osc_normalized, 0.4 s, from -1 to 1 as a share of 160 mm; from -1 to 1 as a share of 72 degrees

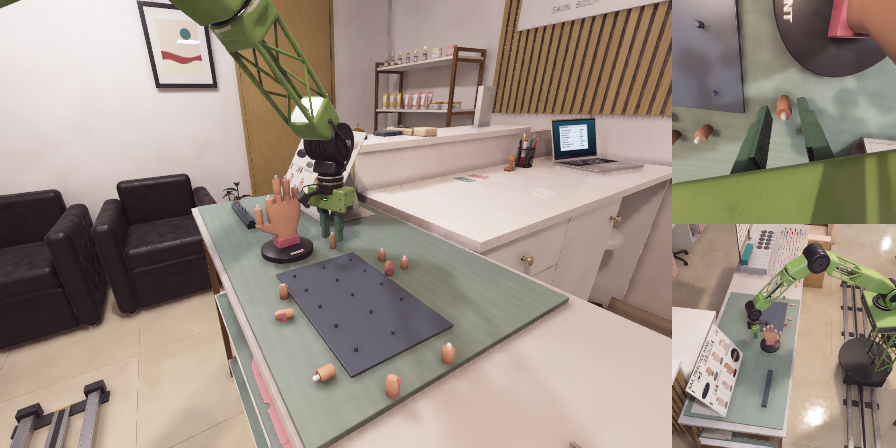R 985 196 37, 0 -1 -100, -16 99 -1, 33. Base. Camera 525 -340 362, 61 70 -37, 74 -67 -3

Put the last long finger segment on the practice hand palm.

[-0.002, 0.002, -0.068, 0.002, 0.002, -0.003, 0.36, 0.000, 0.000, 0.000]
